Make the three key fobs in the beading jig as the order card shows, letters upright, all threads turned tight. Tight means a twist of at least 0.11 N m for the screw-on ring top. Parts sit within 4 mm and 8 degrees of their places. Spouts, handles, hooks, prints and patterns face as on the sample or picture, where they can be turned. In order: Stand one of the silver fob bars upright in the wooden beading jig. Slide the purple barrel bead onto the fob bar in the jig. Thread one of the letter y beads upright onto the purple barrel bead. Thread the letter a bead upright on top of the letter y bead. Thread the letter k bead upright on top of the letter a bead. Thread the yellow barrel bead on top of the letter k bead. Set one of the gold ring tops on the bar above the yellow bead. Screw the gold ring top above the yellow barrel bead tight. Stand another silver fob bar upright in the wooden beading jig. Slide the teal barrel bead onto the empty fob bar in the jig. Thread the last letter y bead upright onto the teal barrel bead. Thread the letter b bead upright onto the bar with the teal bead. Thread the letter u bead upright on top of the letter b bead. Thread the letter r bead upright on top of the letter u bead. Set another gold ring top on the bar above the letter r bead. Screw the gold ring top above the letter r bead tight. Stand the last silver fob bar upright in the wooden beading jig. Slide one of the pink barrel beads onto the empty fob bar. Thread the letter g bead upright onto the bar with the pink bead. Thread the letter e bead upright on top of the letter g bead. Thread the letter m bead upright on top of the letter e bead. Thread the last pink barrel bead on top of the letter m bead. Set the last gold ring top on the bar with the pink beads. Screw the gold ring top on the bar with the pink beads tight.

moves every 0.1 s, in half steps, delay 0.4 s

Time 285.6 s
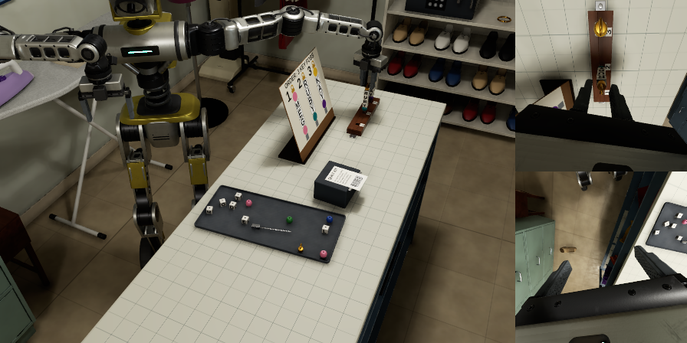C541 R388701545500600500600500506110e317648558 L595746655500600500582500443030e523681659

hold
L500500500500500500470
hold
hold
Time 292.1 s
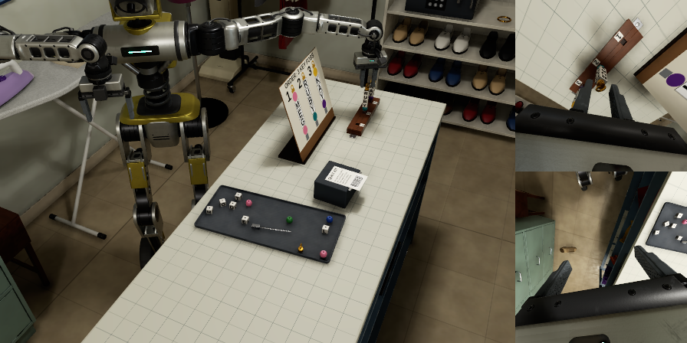C541 R388701545500600500600500506110e317648558 L595746655500600500401500485030e523682660

L500500500500388500500
L500500500500388500500e498502502
L500500502500390500500
L500500500500402500500
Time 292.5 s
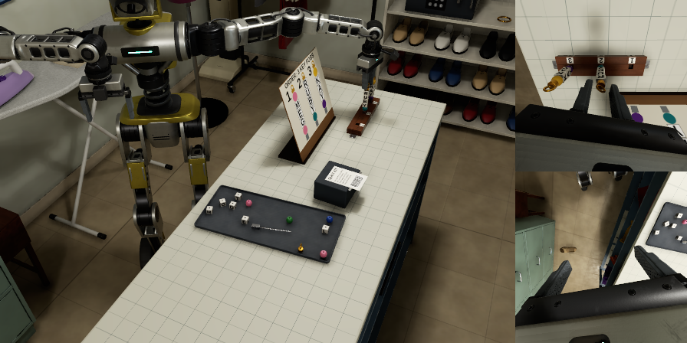C541 R388701545500600500600500506110e317648558 L595746655500600500445500417030e523682659

L500500500500420500500
L500500500500452500500
L500500500
hold
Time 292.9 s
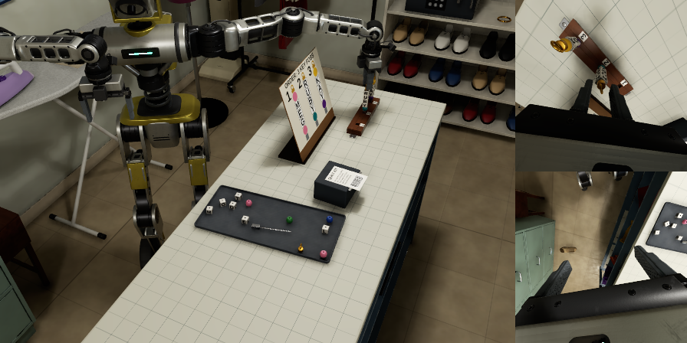C541 R388701545500600500600500506110e317649558 L595746655500600500524500403030e523682659

hold
L500500500500500500470
hold
hold
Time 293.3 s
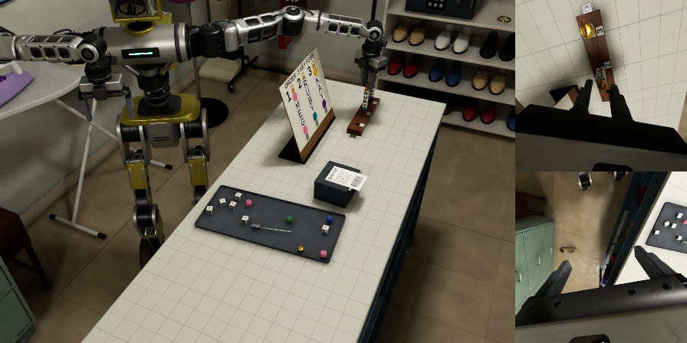C541 R388701545500600500600500506110e317649558 L595746655500600500559500419030e523681659

hold
L500500500500522500500
L500500500500562500500
L500500500500590500500
